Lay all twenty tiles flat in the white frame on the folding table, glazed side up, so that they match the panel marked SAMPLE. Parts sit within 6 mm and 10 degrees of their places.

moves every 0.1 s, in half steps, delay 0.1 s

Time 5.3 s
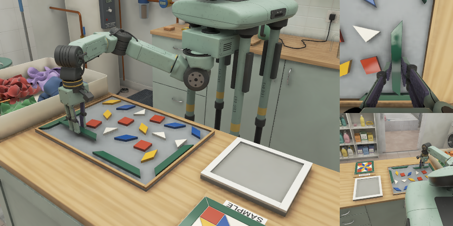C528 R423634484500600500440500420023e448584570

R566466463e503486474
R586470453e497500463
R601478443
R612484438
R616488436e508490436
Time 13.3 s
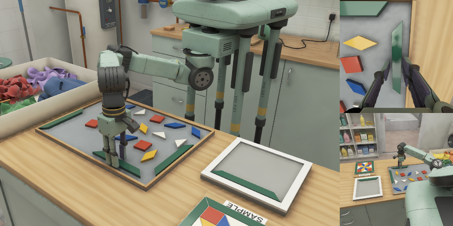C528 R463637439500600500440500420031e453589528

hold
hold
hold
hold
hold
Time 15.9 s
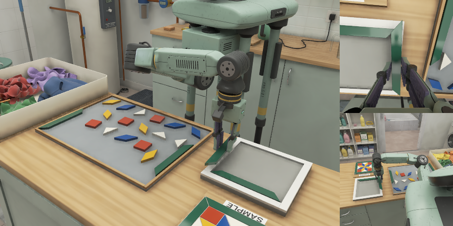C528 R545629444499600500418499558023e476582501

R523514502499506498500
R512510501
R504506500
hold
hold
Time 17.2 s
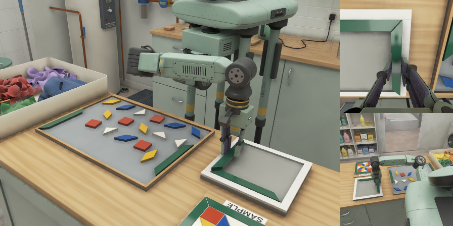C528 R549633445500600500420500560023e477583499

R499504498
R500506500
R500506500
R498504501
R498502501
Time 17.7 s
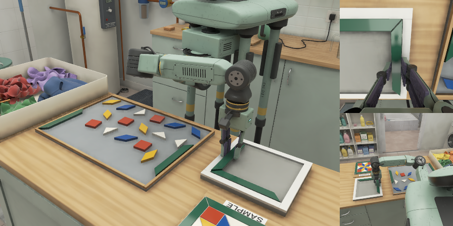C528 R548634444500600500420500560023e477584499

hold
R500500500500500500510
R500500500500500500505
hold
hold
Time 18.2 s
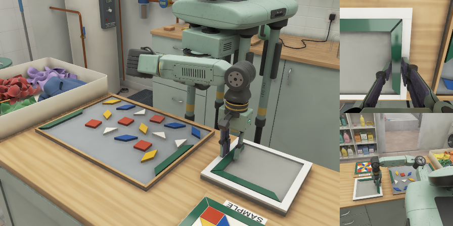C528 R548635445500600500420500560028e477584499

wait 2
R500490500
R497480499
R479476499
R456480502
R429482501
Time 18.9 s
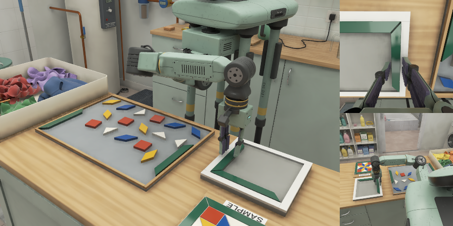C528 R547631444500600500420500560028e476583500

R409484501
R389490501
R381498503501498502500
R392504502
R410510502500498500500
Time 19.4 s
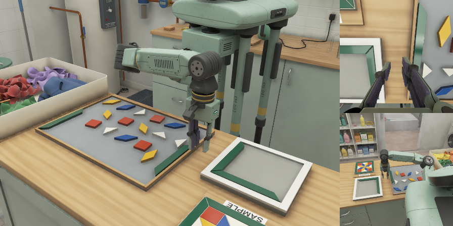C528 R521628445500600500420500559028e464584513

R434512502
R453512501
R471510501501500502500
R487510500
R495506498
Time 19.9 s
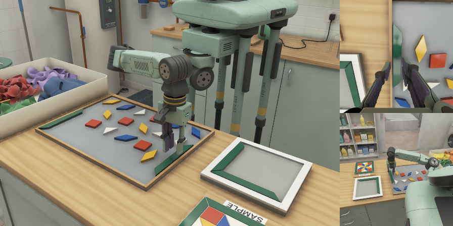C528 R504631445500600500419500559028e458587521

hold
hold
hold
hold
R501510502500502500500
R502518504e495516498
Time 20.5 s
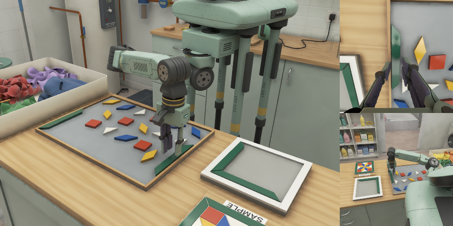C528 R504632445500600500419500559028e457588521

R501522502500502500500e495516498
R500518500
R500512500
hold
R497502504
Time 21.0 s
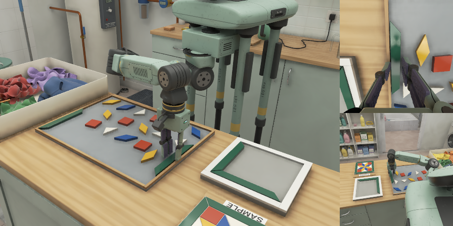C528 R504636445500600500420500560028e456590521

R494500505
R488500508
R484502512
R482502513
R484500512
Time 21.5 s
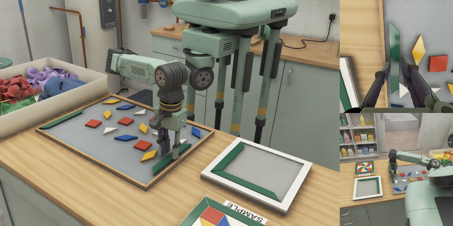C528 R501636447500600500420500560029e455591523

R494498505
R503494496
R506494495
hold
hold
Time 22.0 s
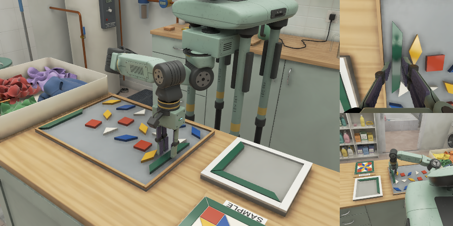C528 R501635448500600500420500560028e455590524

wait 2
R500508500500504500504
R498512501500506500500
R498510501
R500504500500502500487
hold
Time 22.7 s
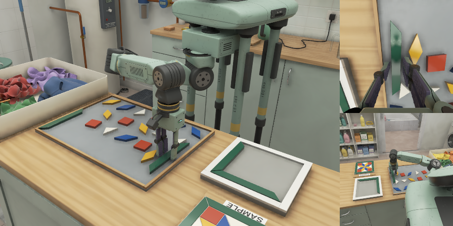C528 R500637448500600500421500562032e454591524

hold
hold
hold
hold
R500498500
R500488500
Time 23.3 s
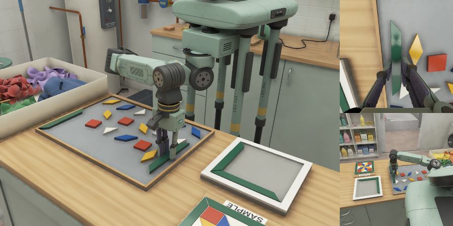C528 R500637448500600500422500562023e454591524

R504474498
R521466492
R541464484
R570466474500498500500
R592470465
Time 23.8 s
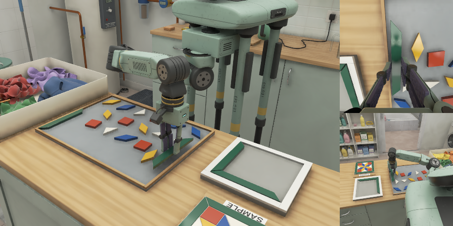C528 R505631446500600500422500562023e457587521

R609478459
R619484457
R621490456498498501500e577494422
R623496455
R621500456
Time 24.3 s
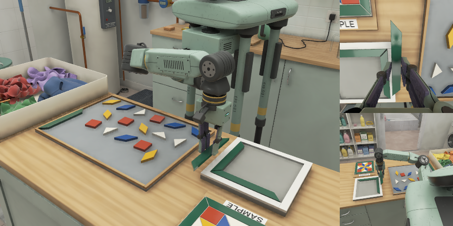C528 R537625434499600500421499561023e480582497

R621502456
R621504456499498498500
R621508456
R607514460
R590518466
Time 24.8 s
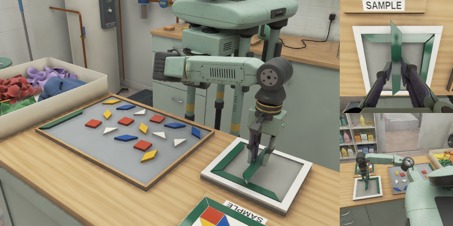C528 R567626424500600501420499560023e503582485

R565518474
R545516482
R526516489
R513512494
hold
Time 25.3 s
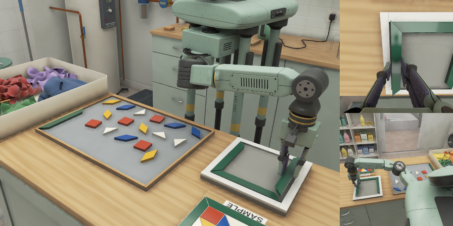C528 R584630418500600500420500560023e519586479

R500502500
hold
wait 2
R500500500
R500504500500498500500
R498506501
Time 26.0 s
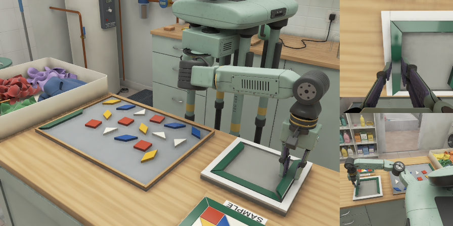C528 R584631418500600500420500560023e520586479

R498506501
R500506500
R500506500
R500504500
R497504499
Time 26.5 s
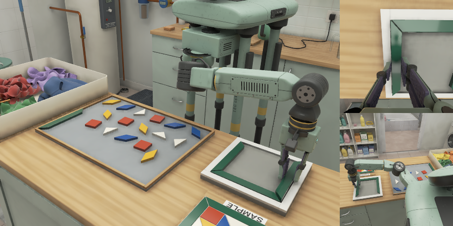C528 R584633418500600500420500560023e519587479

R500506500
R502506499
hold
R501500497
R500500500500500500510
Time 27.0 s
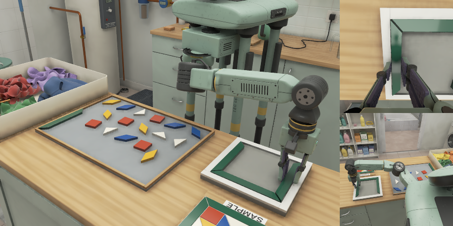C528 R584635418500600500420500560023e519588479

R500500500500500500505
hold
hold
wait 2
R500490500
R496480502
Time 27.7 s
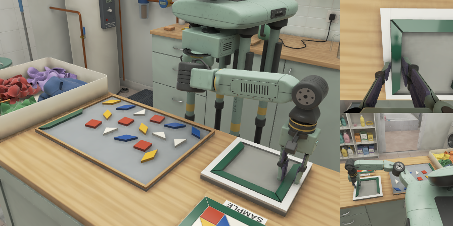C528 R584635418500600500420500560028e519588479

R482476509
R460478518500498500525
R434480528
R414482538500498500500
R397484544
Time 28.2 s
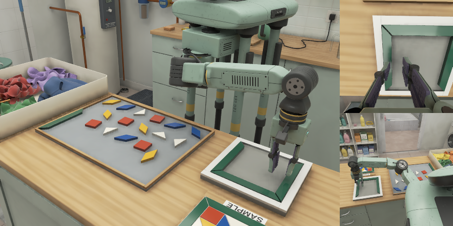C528 R576629421500600500419500559034e511584482

R390490548502496499500
R383494551503496501500e394500557
R381496552503496501500e400506563
R383498551503496501500
R384500551
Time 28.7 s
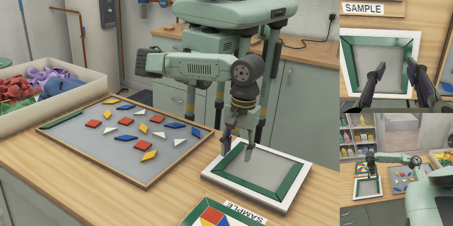C528 R546626434500600499417500556053e482582496

R383502551503496501500
R383502551
R381500552502496499500
R383500551e437522585
R384504551501496502500
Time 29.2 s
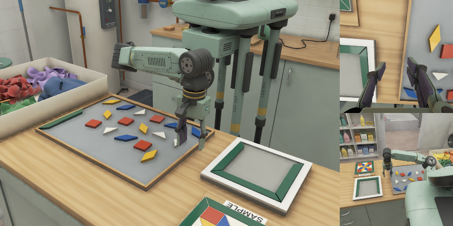C528 R515626448500600499416500554053e461584518

R385510548501496502500
R399512543
R416512537503498501500e476506565
R435514527e487488555
R456514519e493490539
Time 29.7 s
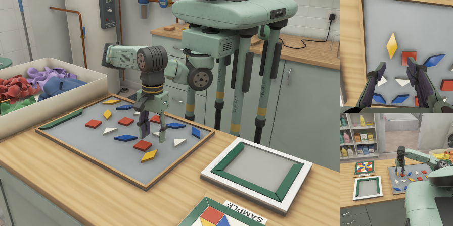C528 R485629460500600500414500551053e448589542

R474514511e495498522
R487510504
hold
R498502501
hold
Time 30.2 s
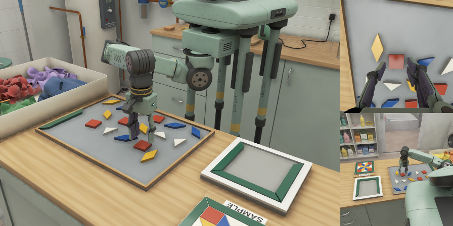C528 R480632462500600500414500551053e448589545

hold
hold
R500510500
R500522500
R500524500
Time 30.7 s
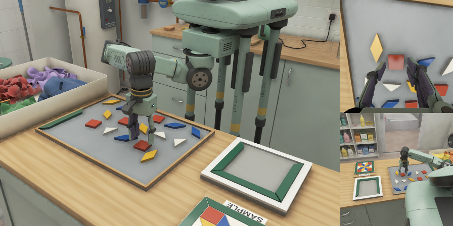C528 R480633463500600500414499551053e448589545

R502520499
R500514500
R500506500500500500486
hold
hold
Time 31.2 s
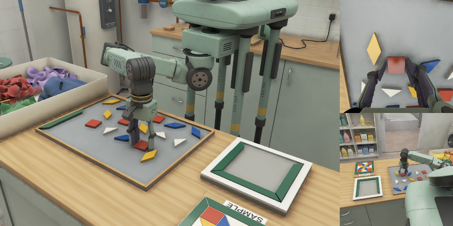C528 R480637462500600500414500551051e447591545

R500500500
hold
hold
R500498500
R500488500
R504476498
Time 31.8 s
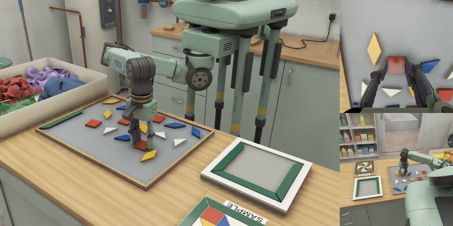C528 R480637463500600500414500551043e447591545

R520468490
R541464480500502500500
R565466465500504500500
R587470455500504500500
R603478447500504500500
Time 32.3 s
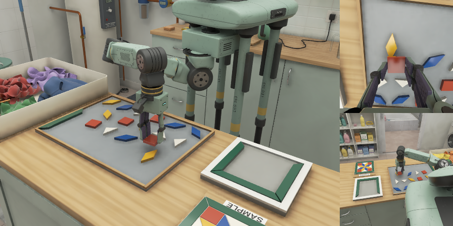C528 R490628457500600501415499553044e451585538

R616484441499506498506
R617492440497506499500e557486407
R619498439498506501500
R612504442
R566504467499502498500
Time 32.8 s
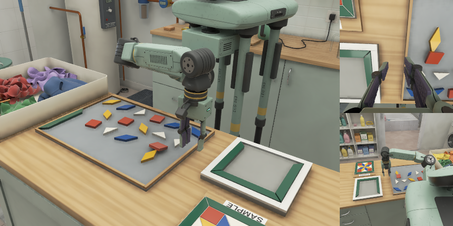C528 R524625440499600501418499557040e469579510

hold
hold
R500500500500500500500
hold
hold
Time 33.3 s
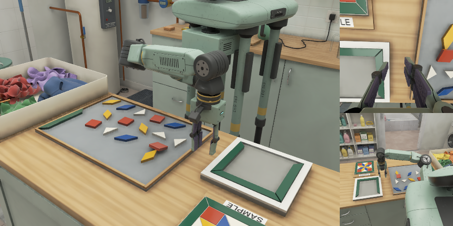C528 R527626439500600501418499558040e472579507

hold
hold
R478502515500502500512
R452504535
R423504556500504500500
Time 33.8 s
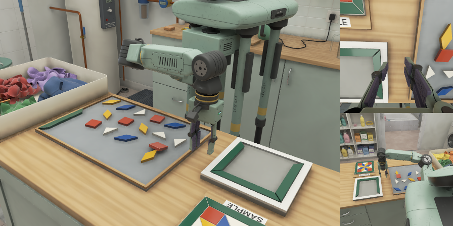C528 R524626441499600501419499558042e470579509

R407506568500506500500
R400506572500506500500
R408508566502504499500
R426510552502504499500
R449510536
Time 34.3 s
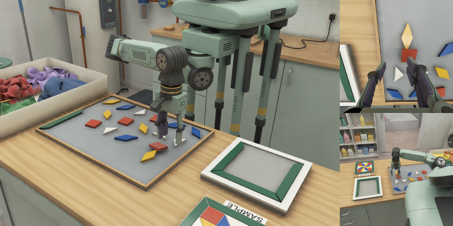C528 R500628458500600500421500562052e455581532

R470508521500500500500e485514528
R486506512e491512513
R496504504
R498502501
hold
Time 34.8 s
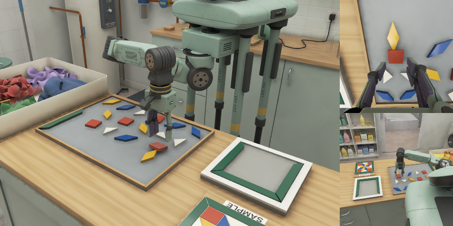C528 R494629462500600500422500562052e451584540

hold
hold
R501502497493500508500
R501506497483500515500
R499506498479500517500
R499506498478500515500
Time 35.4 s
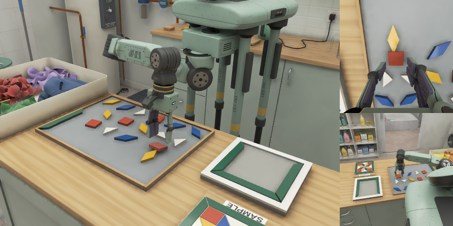C528 R494630462493599492422500562052e451583542

R499508498478500515500e494510514
R501508497481500516500e487528504
R498512496489500510500e490526498
R497518495
R496520496
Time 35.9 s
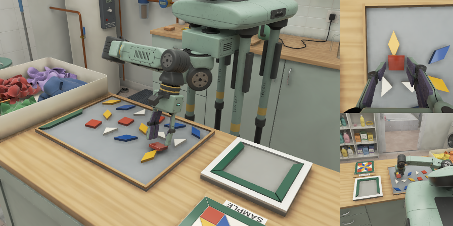C528 R494633461482596477422500562052e449586545

R497518495
R498510496
hold
hold
R500500500500500500488
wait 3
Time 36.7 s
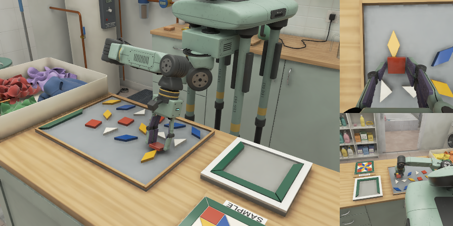C528 R493636460482596477422500562052e448587544

hold
hold
hold
hold
R501494502
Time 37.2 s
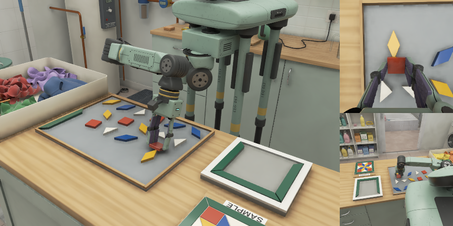C528 R493636460482596477422500562043e448587544

R503484505
R503476505503500496500
R504472503513500489500
R503478501519500484500
R501490502521500483500
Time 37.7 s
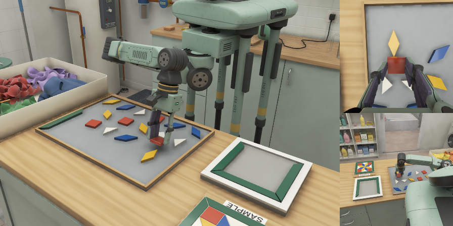C528 R494631461487598483421500562043e449586544

R501500502522500485500
R503500501521500483500
R509496496516500488500
R522488487
R543482474502500499500
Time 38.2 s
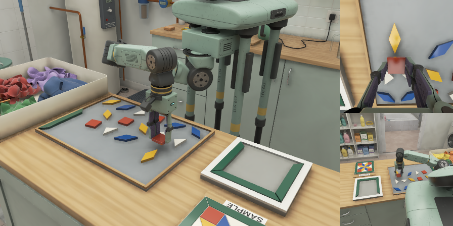C528 R496630461500600500422500562043e450587538

R562482463
R576486451
R584488445498498501500e545488420
R590492442
R593496440
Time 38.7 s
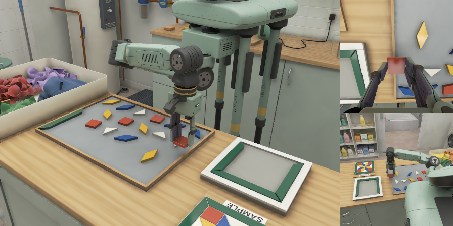C528 R517625447500600500421499561043e462582516

R591502441499498498500
R591506441
R585510447
R574514455
R559516462
